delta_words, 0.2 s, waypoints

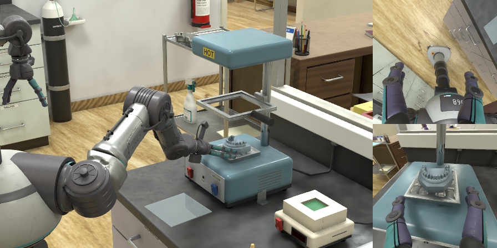R 80 677 1505, 70 37 61, 68 -6 -73, 83, tips 0 -50 96, 8 49 97, -8 50 96. L -388 493 1387, 0 100 0, 97 0 -24, 83, tips 0 50 96, 8 -49 97, -8 -49 97. Camera 806, 0 37 93, 100 1 0

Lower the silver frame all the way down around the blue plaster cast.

R left 1 near 1 tipaway 0t500501500i500500500m500500500 L right 0
